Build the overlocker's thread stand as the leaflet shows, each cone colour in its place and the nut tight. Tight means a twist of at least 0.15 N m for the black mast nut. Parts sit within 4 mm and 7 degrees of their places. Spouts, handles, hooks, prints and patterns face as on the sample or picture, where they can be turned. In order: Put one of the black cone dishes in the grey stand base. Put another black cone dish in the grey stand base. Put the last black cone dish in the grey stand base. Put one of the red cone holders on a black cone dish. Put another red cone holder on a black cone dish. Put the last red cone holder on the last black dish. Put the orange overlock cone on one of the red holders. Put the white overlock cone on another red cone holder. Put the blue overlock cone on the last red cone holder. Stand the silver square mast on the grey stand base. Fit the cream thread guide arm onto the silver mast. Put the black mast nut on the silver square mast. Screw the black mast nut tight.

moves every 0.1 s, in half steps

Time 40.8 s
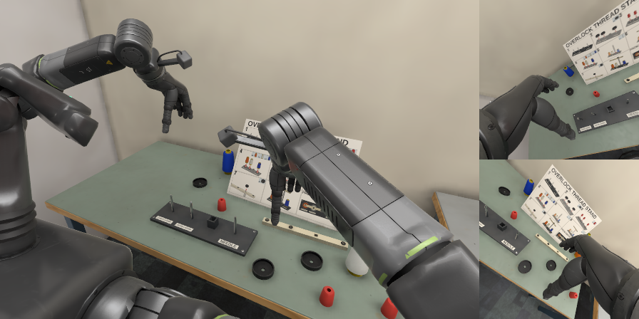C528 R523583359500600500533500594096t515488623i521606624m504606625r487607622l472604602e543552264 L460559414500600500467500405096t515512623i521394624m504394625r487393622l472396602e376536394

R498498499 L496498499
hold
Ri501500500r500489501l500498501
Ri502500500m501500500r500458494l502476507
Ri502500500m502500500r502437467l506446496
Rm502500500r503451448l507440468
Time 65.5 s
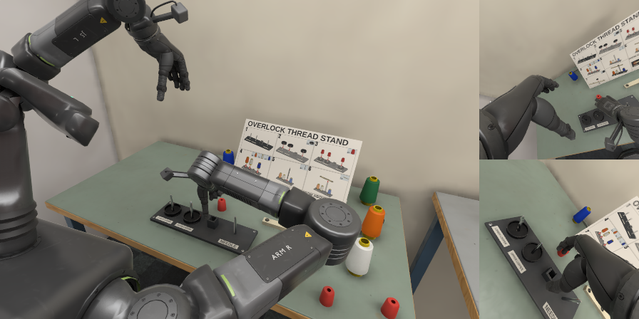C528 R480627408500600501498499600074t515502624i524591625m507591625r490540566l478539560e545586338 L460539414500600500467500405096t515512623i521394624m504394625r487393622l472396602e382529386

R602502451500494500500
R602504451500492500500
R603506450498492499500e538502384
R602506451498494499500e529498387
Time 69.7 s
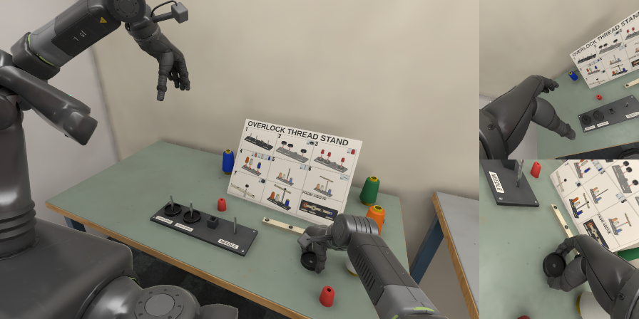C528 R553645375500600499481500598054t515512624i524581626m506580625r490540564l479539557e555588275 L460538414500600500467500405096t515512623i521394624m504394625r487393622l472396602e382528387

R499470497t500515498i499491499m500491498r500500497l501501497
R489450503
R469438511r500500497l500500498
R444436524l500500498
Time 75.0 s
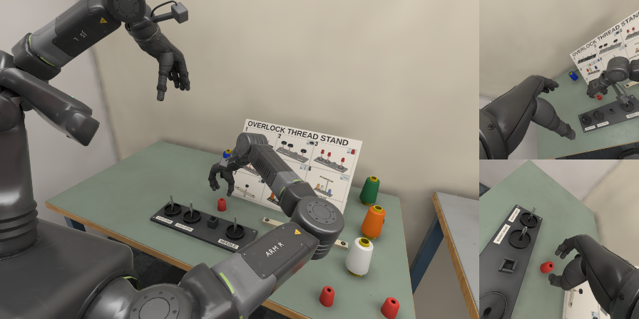C528 R487627431500600500421500562040t515521624i523575625m506575625r490540565l479539559e538590347 L460538414500600500467500405096t515512623i521394624m504394625r487393622l472396602e382529386

R489530520500484500500t500505500i500496500m500497500r500500499
R496518507500490500500t500497500i500501500m500501500r500500501l500500501
R498510499t500497500m500501500
R501504498503496499500
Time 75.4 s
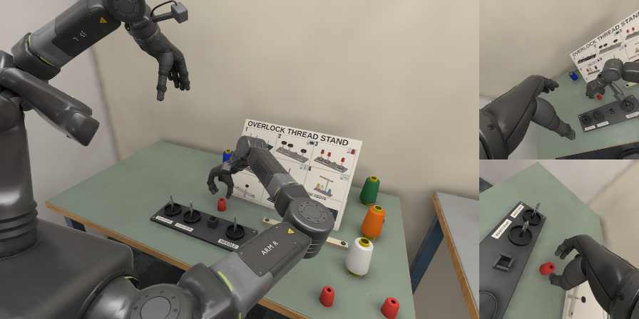C528 R487631433500600500417500556042t515519624i523576625m506575625r490540566l478539560e535593350 L460538414500600500467500405096t515512623i521394624m504394625r487393622l472396602e382529386

hold
R498500499500500500500
hold
hold
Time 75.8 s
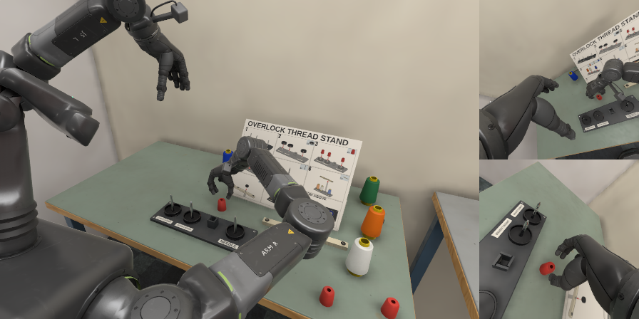C528 R487631433500600500417500556043t515518624i523576625m507576625r490540566l478539560e535594350 L460538414500600500467500405096t515512623i521394624m504394625r487393622l472396602e382529386

R497510497
R497522497t500502500i500498500m500497500
R499534497t500504500i500495500m500495500
R498536499t500504500
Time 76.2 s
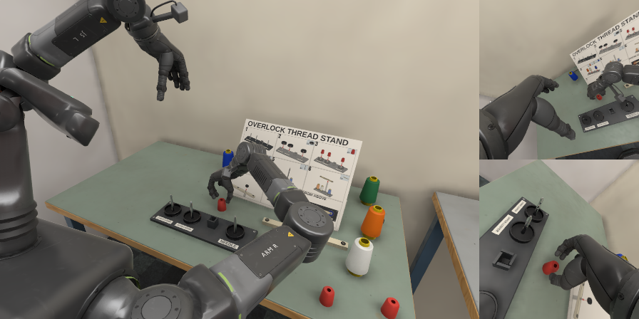C528 R487637433500600500417500556037t515521624i523573625m506572625r490540566l478539560e535596350 L460538414500600500467500405096t515512623i521394624m504394625r487393622l472396602e382529386

R498532499t500504500i500496500m500495500e497510501
R498522499t500503500i500496500m500495500
R500508500t500503500i500496500m500495500
Rt500503500i500496500m500495500
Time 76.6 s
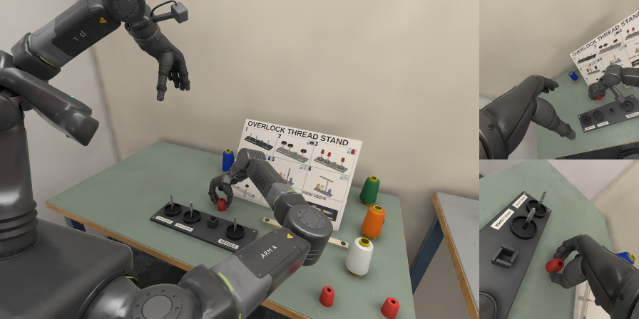C528 R487641433500600500417500556028t515524624i523568625m506566625r490540566l478539560e535598349 L460538414500600500467500405096t515512623i521394624m504394625r487393622l472396602e382528386

R499498497t500503500i500496500m500495500
Rt500504500i500496500m500495500
Rt500499500i500496500m500501500
Ri500495500
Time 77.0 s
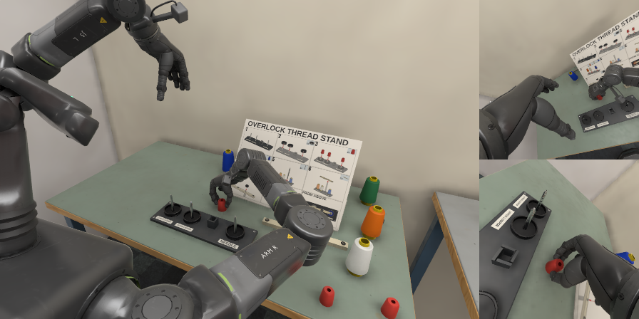C528 R487641433500600500417500556025t515524624i524563626m507564626r490540566l478539560e535598349 L460538414500600500467500405096t515512623i521394624m504394625r487393622l472396602e382529386

Rt500505499i500499500m500496499
Rt501515497i499497499m499492498r500500497l501500498
Rt501515497
Rt501515496i499494498m500493497r500500497l501500497
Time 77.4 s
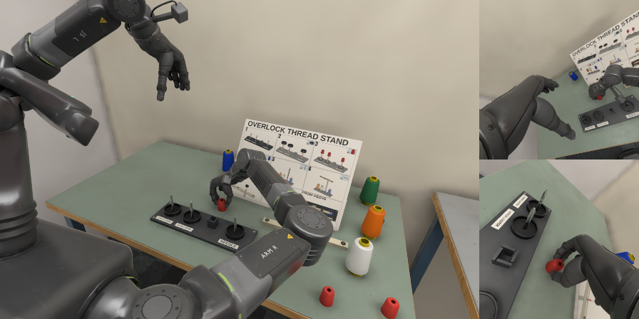C528 R487641433500600500417500556022t515526624i523564626m506563626r490540564l479539558e535598349 L460538414500600500467500405096t515512623i521394624m504394625r487393622l472396602e382529386

R499500497t501515496r500500497l501500497
Ri499493497m500492496r500500497
Rt501515496r500500497l500500498
Rt501517496i499492498m499491497r500500497l500500498
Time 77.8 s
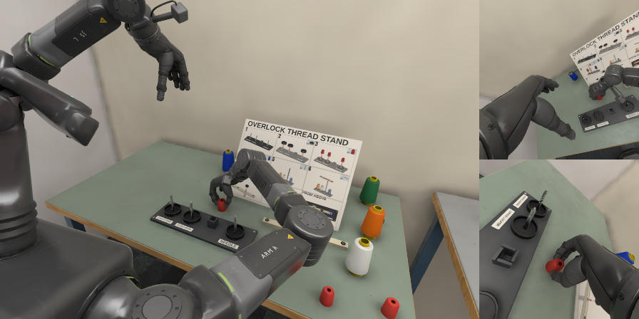C528 R487641433500600500417500556022t515527624i524563625m506563625r490540560l479539555e535598349 L460538414500600500467500405096t515512623i521394624m504394625r487393622l472396602e382529386

Rl500500498
R494490498t501518495i499492498r500501497l500501498
R486476498t502520494i498491497m500490496l500501498
R468460494500498500500i498490496m500489495
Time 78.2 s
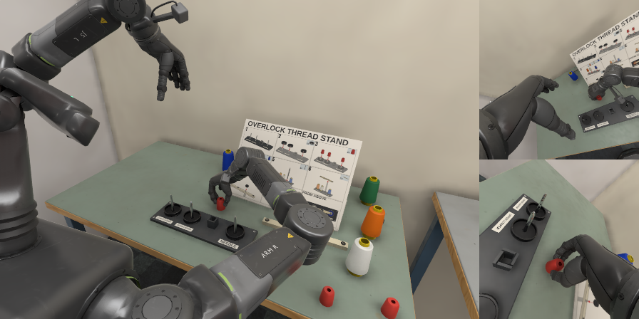C528 R485639433500600500417500556021t515527624i523563625m506563626r490541557l479540552e535597349 L460539414500600500467500405096t515512623i521394624m504394625r487393622l472396602e382529386

R445452488500492500500t502520494r500501499l500501499
R419446484501486498500i499490497
R403442481501482498500r499501499l500501499
R397440481500480500500e463468536
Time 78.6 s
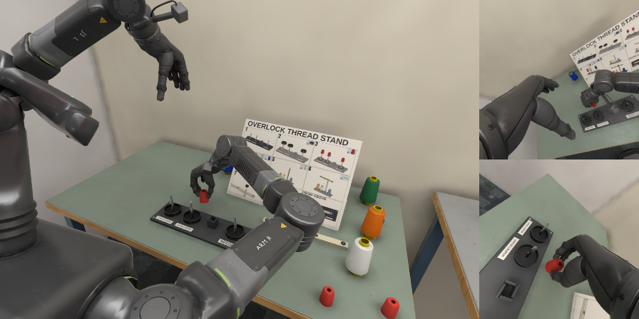C528 R469628429500600500412500547021t515527624i524563625m506562625r490542556l478541551e531593354 L459538414500600500467500405096t515512623i521394624m504394625r487393622l472396602e382528386

R396442478499480502500
R401448480500482500500r500502499
R413456482500484500500
R433468486500488500500
